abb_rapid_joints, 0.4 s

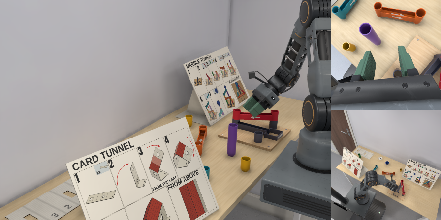R joints 55 22 127 58 57 38, 364 -198 164, 53 49 -69, 68 -73 0, 48. Torso joints 522. Base. Camera -129 1234 765, 48 -79 -38, -85 -52 0
MoveAbsJ [54.8,21.9,126.9,58.1,57.4,37.7], vmax, fine, tool0;
g_MoveTo 48.4;
Set_torso [522.4];
Set_base [0.0,0.0,0.0];

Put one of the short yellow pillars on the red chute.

MoveAbsJ [50.2,20.4,138.9,56.8,55.7,24.5], vmax, fine, tool0;
